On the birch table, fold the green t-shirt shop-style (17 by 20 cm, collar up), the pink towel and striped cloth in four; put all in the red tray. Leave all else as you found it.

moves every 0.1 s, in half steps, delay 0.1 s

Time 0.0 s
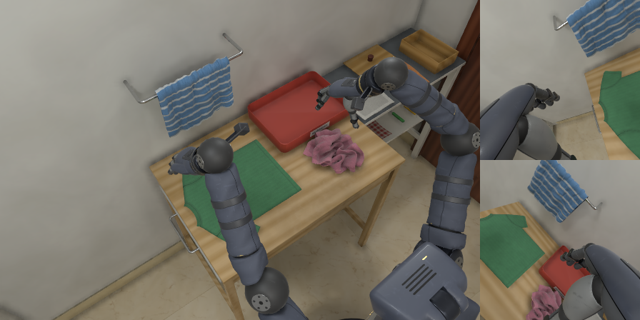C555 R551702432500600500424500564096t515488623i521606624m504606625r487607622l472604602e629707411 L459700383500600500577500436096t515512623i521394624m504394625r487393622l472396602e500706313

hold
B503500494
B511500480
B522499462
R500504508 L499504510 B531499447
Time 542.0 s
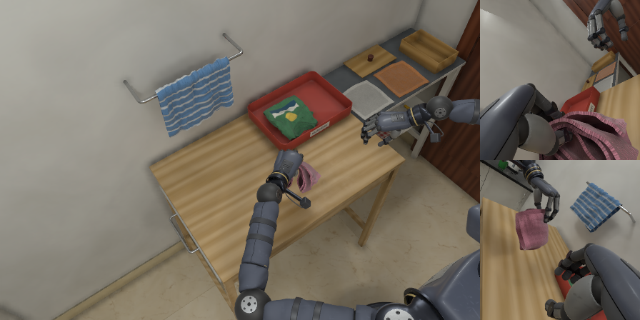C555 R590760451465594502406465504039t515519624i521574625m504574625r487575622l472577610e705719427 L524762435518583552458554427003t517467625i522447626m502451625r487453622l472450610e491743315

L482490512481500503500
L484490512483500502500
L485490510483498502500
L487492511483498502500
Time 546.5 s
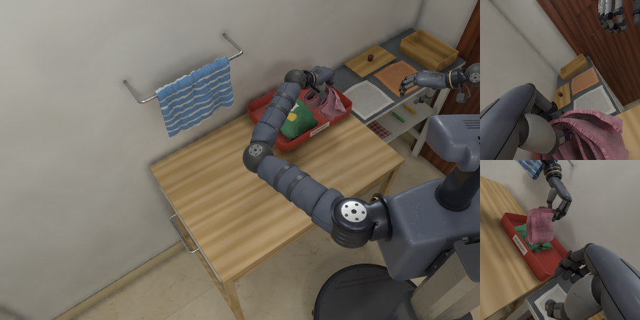C555 R635760506469594515416465542039t515519624i521574625m504574625r487575622l472577610e731719438 L564760524526594522429534439002t518467625i522447626m502452625r487453622l472451610e498733435

B543498467
L497496495 B532499475
L498496493 B520499485
R497496495 L496494493
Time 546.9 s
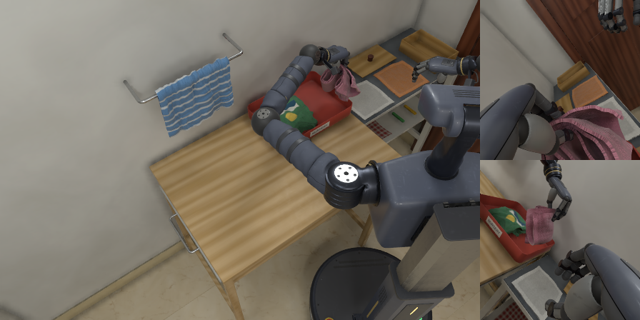C555 R647760521471594518420465549039t515519624i521574625m504574625r487575622l472577610e735719443 L578760545528594519423534446002t518467625i522447626m502452625r487453622l472451610e502733458

hold
hold
hold
hold
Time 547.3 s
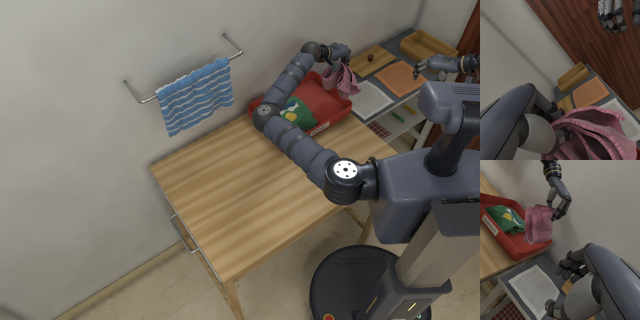C555 R646759520471594519420465549039t515519624i521574625m504574625r487575622l472577610e735719444 L578759544528594520423534446002t518467625i522447626m502452625r487453622l472451610e502733458

hold
hold
hold
hold
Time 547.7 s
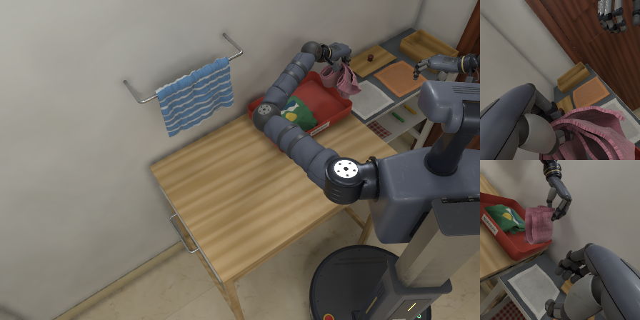C555 R647760521471594519420465549039t515519624i521574625m504574625r487575622l472577610e735719443 L578760545528594520423534446002t518467625i522447626m502452625r487453622l472451610e502733458

hold
hold
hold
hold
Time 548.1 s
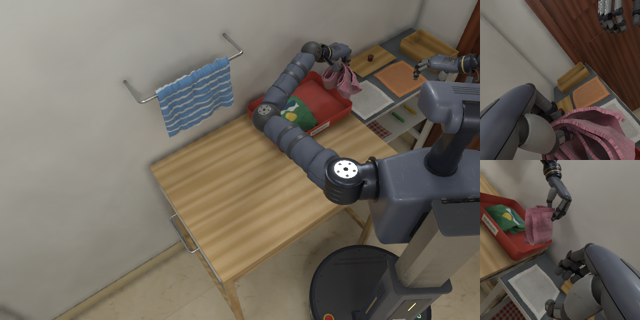C555 R647760521471594518420465549039t515519624i521574625m504574625r487575622l472577610e735719443 L578760545528594520423534446002t518467625i522447626m502452625r487453622l472451610e502733459

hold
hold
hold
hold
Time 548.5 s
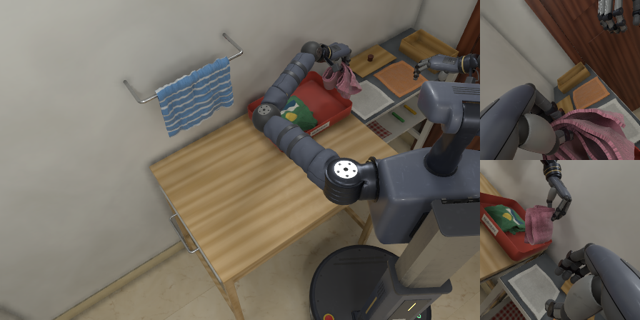C555 R647760521471594518420465549039t515519624i521574625m504574625r487575622l472577610e735719443 L578760545528594520423534446002t518467625i522447626m502452625r487453622l472451610e502733459

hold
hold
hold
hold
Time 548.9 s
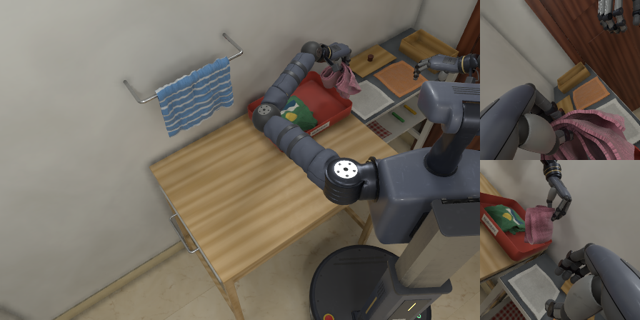C555 R647760521471594518420465549039t515519624i521574625m504574625r487575622l472577610e735719443 L578760545528594520423534446002t518467625i522447626m502452625r487453622l472451610e502733458

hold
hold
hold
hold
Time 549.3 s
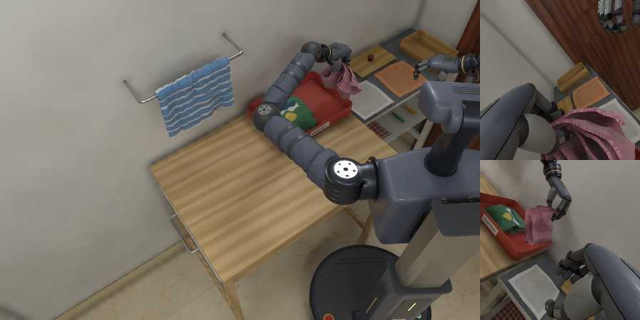C555 R647760521471594518420465549039t515519624i521574625m504574625r487575622l472577610e735719443 L578760545528594520423534446002t518467625i522447626m502452625r487453622l472451610e502733458

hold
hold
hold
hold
